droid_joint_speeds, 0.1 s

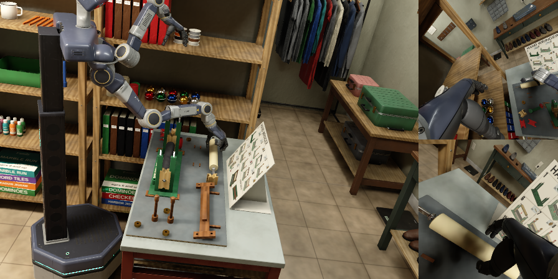R joints 12 50 -32 44 6 -64 37, 676 -231 77, -11 5 -99, 91 -40 -12, 60, tips 15 9 124, 24 84 125, 6 84 125, -10 40 66, -21 39 60. L joints -60 98 34 80 -74 -111 -14, 483 16 556, 0 0 -100, -100 0 0, 96, tips 15 12 123, 21 -106 124, 4 -106 125, -13 -107 122, -28 -104 102. Torso joints 668. Base. Camera -234 -1926 1114, 41 79 -46, 91 -39 14

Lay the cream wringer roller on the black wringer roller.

[-0.02, -0.07, 0.00, -0.17, -0.03, 0.23, 0.02, 0.37, 0.000, 0.000, 0.000, 0.000, 0.000, 0.000, 0.000, 0.000, 0.000, 0.000, 0.000, 0.000, 0.000, 0.000, 0.000, 0.00, 0.00, 0.00, 0.00, 0.00, 0.00, 0.00, 0.00, 0.000, 0.000, 0.000, 0.000, 0.000, 0.000, 0.000, 0.000, 0.000, 0.000, 0.000, 0.000, 0.000, 0.000, 0.000, 0.000, 0.000, 0.000, 0.00]
